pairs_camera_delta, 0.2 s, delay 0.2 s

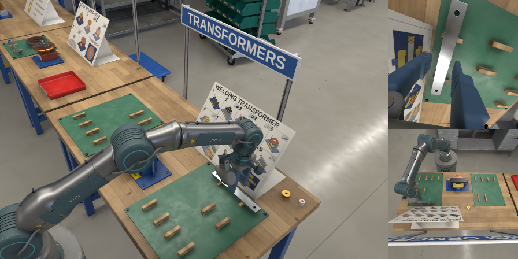R 143 213 1132, -12 81 58, -77 29 -57, 46. Base. Camera 929, 4 -77 -63

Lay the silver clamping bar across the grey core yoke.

position x=-1 y=-1 z=+1 | base forward=+0 left=+0 turn_left=+0.0
